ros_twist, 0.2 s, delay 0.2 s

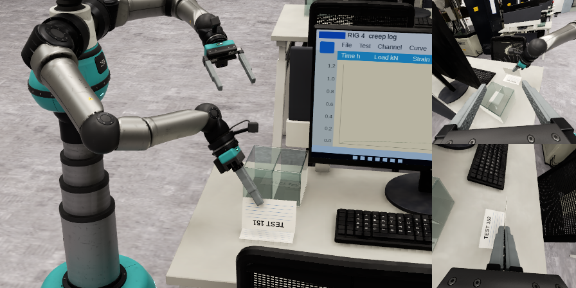R 528 -227 95, 57 -21 -79, 1 -97 26, 1. L 429 45 287, 48 -77 -43, -87 -49 -9, 80. Camera 728 -1702 927, -18 89 -42, 98 19 -2

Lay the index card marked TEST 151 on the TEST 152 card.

right_twist: {linear: {x: -0.007, y: 0.000, z: -0.022}, angular: {x: 0.00, y: 0.00, z: 0.00}}
right_gripper: {position: 0.000}
left_twist: {linear: {x: 0.000, y: 0.000, z: 0.000}, angular: {x: 0.00, y: 0.00, z: 0.00}}
left_gripper: {position: 0.080}
